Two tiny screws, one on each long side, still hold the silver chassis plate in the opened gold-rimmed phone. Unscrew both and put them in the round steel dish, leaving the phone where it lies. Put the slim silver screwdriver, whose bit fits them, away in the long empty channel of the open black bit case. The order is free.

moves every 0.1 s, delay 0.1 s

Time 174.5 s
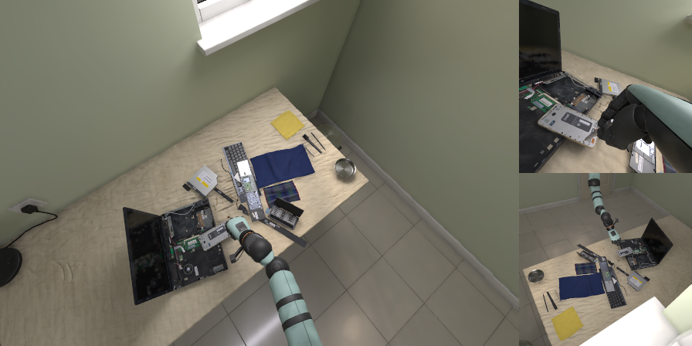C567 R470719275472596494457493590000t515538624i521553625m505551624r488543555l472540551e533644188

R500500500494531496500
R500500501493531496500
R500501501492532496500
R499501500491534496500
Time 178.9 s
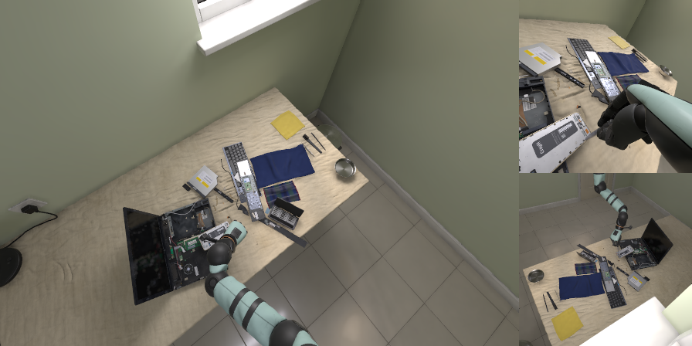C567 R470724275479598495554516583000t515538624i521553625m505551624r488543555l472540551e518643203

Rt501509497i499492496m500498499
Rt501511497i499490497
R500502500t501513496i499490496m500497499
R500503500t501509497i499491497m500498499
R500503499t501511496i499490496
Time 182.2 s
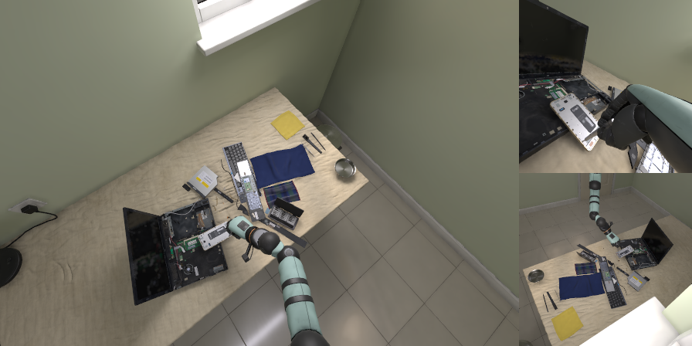C567 R470725275468595494427479565000t515539623i521553625m505551624r488543555l472540551e530644197

R500503498506474503500
R499503497508473502500
R499503496509474501500
R498502495509474500500
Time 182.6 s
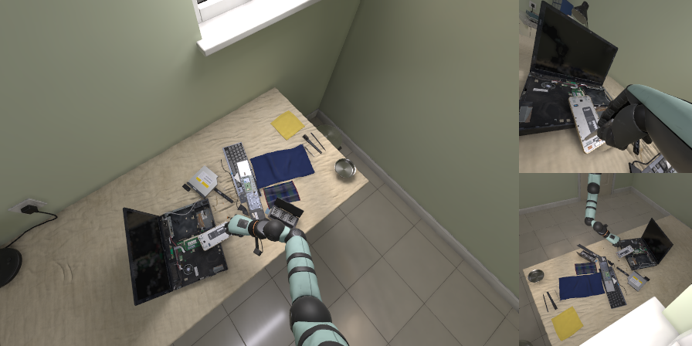C567 R470725275468594493409471529000t515539623i521553625m505551624r488543555l472540551e530642216

R497502494510474500500
R497502493511474499500
R498502493511474498500
R497502493511475498500
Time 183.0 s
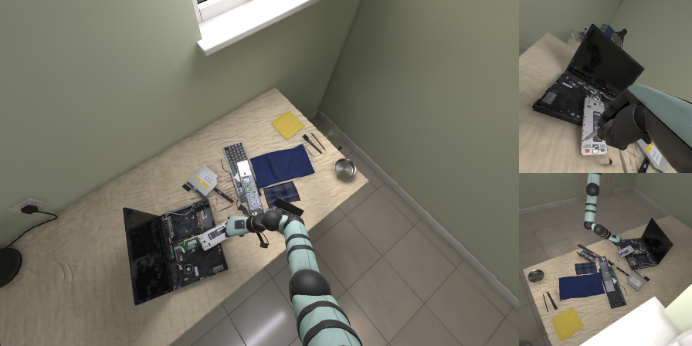C567 R470724273471596497405470488000t515539623i521553625m505551624r488543555l472540551e530637231

R497502493512476498500
R498503492510479498500
R498503495507484498500
R499502498503492498500
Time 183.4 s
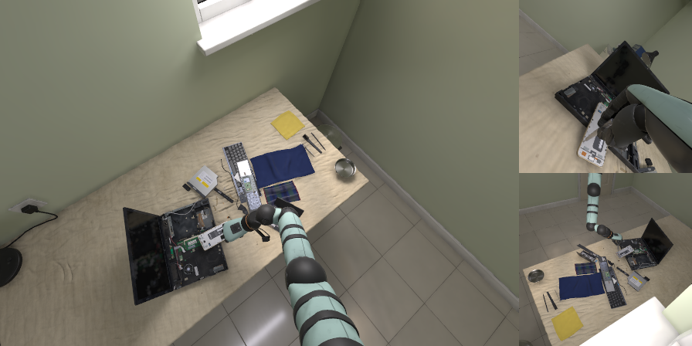C567 R469724271473596502413477456000t515539623i521553625m505551623r488543555l472540551e528634238

R499503498501497499500
R500503498
hold
hold
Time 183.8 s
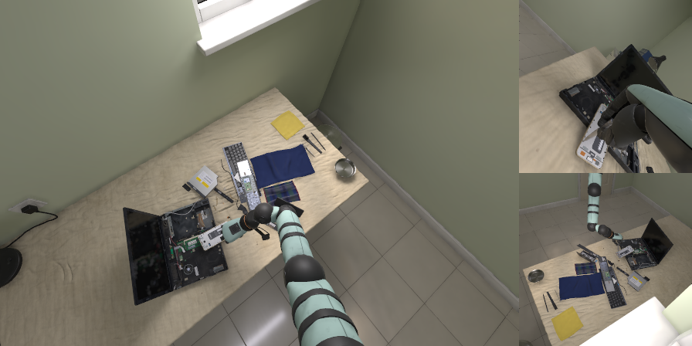C567 R469724271474596504417480449000t515539623i521553625m505551623r488543555l472540551e527633239

hold
R499503498502495499500
R499503496505488499500
R498503495509482498500
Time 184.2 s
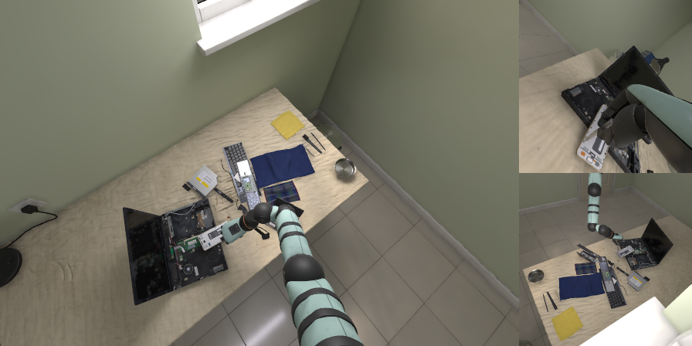C567 R469724270474597505420481444000t515539623i521553625m505551623r488543555l472540551e526633240

R499504494511478497500
R500504494510476497500
R501504496510475498500
R501504497509474498500
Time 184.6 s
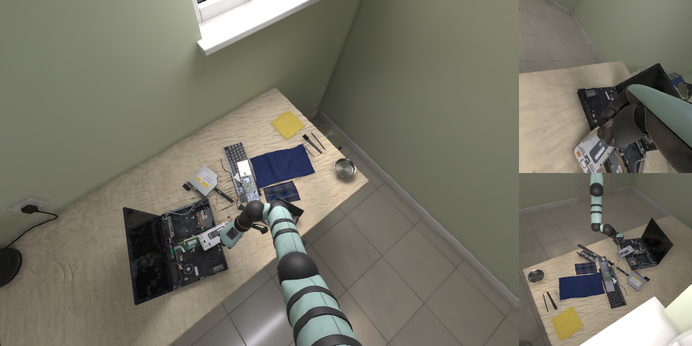C567 R469725269475596511442494418000t515539623i521553625m505551623r488543555l472540551e523632241

R501504497508475497500m500497499
R500503500508475496500
R500503498507474496500
R500503500507474496500
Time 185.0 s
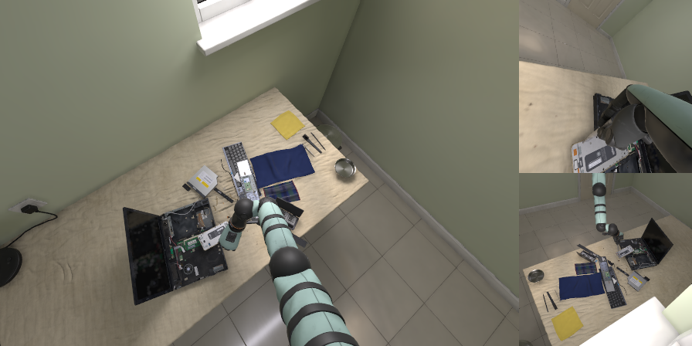C567 R470725268474596513478507403000t515539623i521553625m505551623r488543555l472540551e518630244

R501503501506474497500
R502502501506474497500
R502501503506474497500
R502501502505474498500
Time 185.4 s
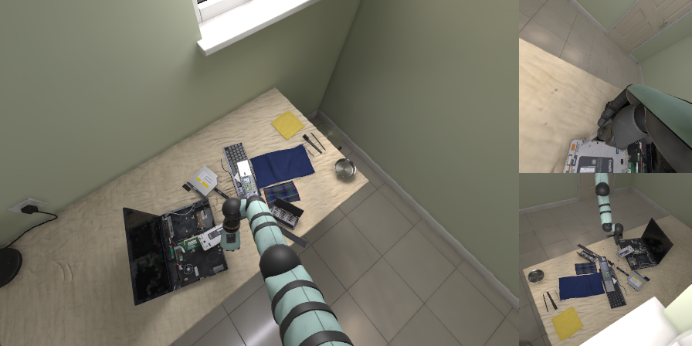C567 R471726268473596512517517403000t515539623i521554625m505552624r488543555l472540551e512628245

R501500503505475498500
R502500502504479498500
R501501501503484499500
R501501501502491499500t501511497i499489496
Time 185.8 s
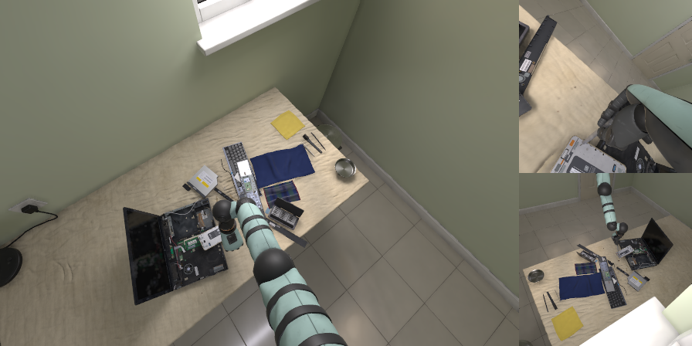C567 R471726269471595509549522416000t515539623i521554625m505552624r488543555l472540551e509629243

Rt501509497i499490496m500497498
R500500500t501511496
Rt501513495i499488495m500496498
Rt501511496i499489495
